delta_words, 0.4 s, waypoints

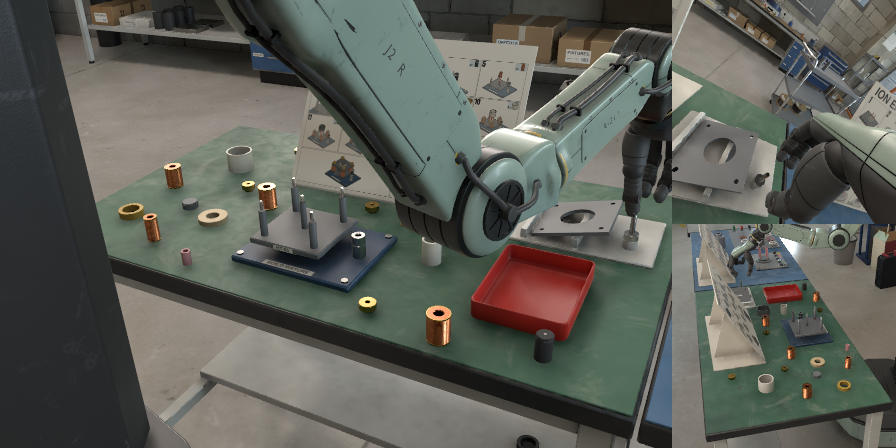R 428 464 907, 0 100 0, 71 0 70, 44, tips 20 24 149, 30 88 150, 8 87 149, -13 48 80. Base. Camera 565, -2 47 88, 100 5 0

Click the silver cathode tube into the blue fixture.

R left 2 down 7 away 5 tipaway 0 close 8t500505500i500495500m500496500r500500500
